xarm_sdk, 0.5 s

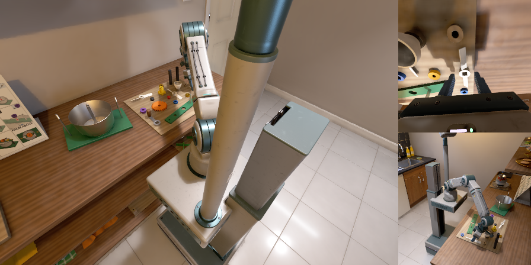R 489 -381 41, -37 0 -93, -1 -100 1, 46. Base. Camera -166 336 678, 43 -52 -74, -72 -69 6
arm.set_servo_cartesian([489.3, -380.6, 41.5, 179.6, 21.9, -0.5])
arm.set_gripper_position(354)
base.move(0.0, 0.0, 0.0)

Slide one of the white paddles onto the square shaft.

arm.set_servo_cartesian([489.1, -380.7, 26.5, 179.6, 21.9, -0.6])
base.move(0.2, 0.0, 0.0)
